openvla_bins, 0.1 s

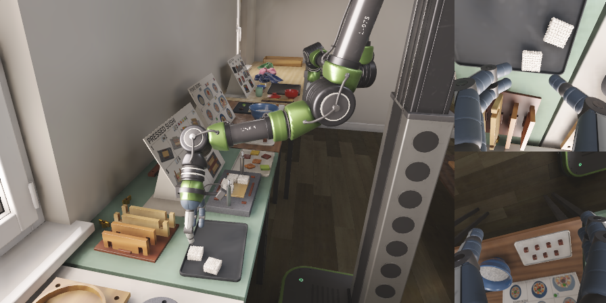R 407 -254 1586, 0 91 41, -41 37 -83, 126, tips 0 -75 146, 12 74 147, -12 74 147. L -87 208 869, 0 91 42, -13 42 -90, 50, tips 0 34 145, 12 -33 147, -12 -33 147. Base. Camera 1428, 0 -91 -41

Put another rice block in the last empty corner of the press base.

128 128 128 128 128 128 255 128 128 128 128 128 128 128 128 128 128 130 129 128 128 128 102 128 128 128 128 128 128 128 128 128 128 128 128
